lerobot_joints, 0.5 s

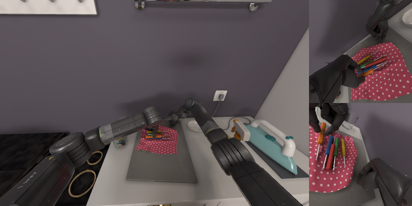R joints 76 5 -31 31 59 -73 -51, 688 -100 247, 0 0 -100, 51 86 0, 0, tips 14 40 124, 18 51 125, 7 44 68, -10 42 60, -22 41 54. L joints 79 16 -73 89 43 -94 73, 557 26 281, -8 -1 -100, -98 -16 8, 0, tips 15 -36 125, 16 -57 126, 7 -45 63, -10 -43 56, -22 -42 51. Torso joints 257. Base. Camera 123 4 744, 87 4 -49, 4 -100 0
{"right_j1.pos": 75.6, "right_j2.pos": 5.4, "right_j3.pos": -31.1, "right_j4.pos": 31.0, "right_j5.pos": 59.2, "right_j6.pos": -73.4, "right_j7.pos": -50.8, "right_grip.pos": 0, "right_thumb_x.pos": 14.2, "right_thumb_y.pos": 39.7, "right_thumb_z.pos": 124.1, "right_index_x.pos": 17.8, "right_index_y.pos": 51.1, "right_index_z.pos": 125.5, "right_middle_x.pos": 6.5, "right_middle_y.pos": 43.9, "right_middle_z.pos": 67.6, "right_ring_x.pos": -9.9, "right_ring_y.pos": 41.6, "right_ring_z.pos": 60.0, "right_little_x.pos": -21.7, "right_little_y.pos": 40.5, "right_little_z.pos": 54.4, "left_j1.pos": 78.7, "left_j2.pos": 16.2, "left_j3.pos": -72.8, "left_j4.pos": 89.1, "left_j5.pos": 42.9, "left_j6.pos": -94.3, "left_j7.pos": 73.4, "left_grip.pos": 0, "left_thumb_x.pos": 14.5, "left_thumb_y.pos": -36.3, "left_thumb_z.pos": 124.5, "left_index_x.pos": 16.0, "left_index_y.pos": -57.5, "left_index_z.pos": 126.1, "left_middle_x.pos": 6.7, "left_middle_y.pos": -45.2, "left_middle_z.pos": 62.6, "left_ring_x.pos": -9.9, "left_ring_y.pos": -43.1, "left_ring_z.pos": 55.7, "left_little_x.pos": -22.0, "left_little_y.pos": -42.1, "left_little_z.pos": 51.1, "t1.pos": 256.9, "forward.pos": 0.0, "left.pos": 0.0, "turn_left.pos": 0.0}

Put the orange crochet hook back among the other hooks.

{"right_j1.pos": 75.4, "right_j2.pos": 5.3, "right_j3.pos": -31.1, "right_j4.pos": 31.0, "right_j5.pos": 59.2, "right_j6.pos": -73.3, "right_j7.pos": -50.9, "right_grip.pos": 0, "right_thumb_x.pos": 14.6, "right_thumb_y.pos": 42.9, "right_thumb_z.pos": 123.1, "right_index_x.pos": 17.4, "right_index_y.pos": 48.1, "right_index_z.pos": 124.5, "right_middle_x.pos": 6.5, "right_middle_y.pos": 44.0, "right_middle_z.pos": 67.5, "right_ring_x.pos": -10.0, "right_ring_y.pos": 41.9, "right_ring_z.pos": 59.5, "right_little_x.pos": -21.3, "right_little_y.pos": 40.6, "right_little_z.pos": 54.5, "left_j1.pos": 80.6, "left_j2.pos": 9.9, "left_j3.pos": -72.5, "left_j4.pos": 66.6, "left_j5.pos": 46.8, "left_j6.pos": -84.6, "left_j7.pos": 61.0, "left_grip.pos": 0, "left_thumb_x.pos": 16.7, "left_thumb_y.pos": -50.3, "left_thumb_z.pos": 119.9, "left_index_x.pos": 18.4, "left_index_y.pos": -42.2, "left_index_z.pos": 120.6, "left_middle_x.pos": 6.7, "left_middle_y.pos": -45.2, "left_middle_z.pos": 62.4, "left_ring_x.pos": -10.0, "left_ring_y.pos": -42.4, "left_ring_z.pos": 55.8, "left_little_x.pos": -21.6, "left_little_y.pos": -42.1, "left_little_z.pos": 51.3, "t1.pos": 257.9, "forward.pos": 0.0, "left.pos": 0.0, "turn_left.pos": 0.0}
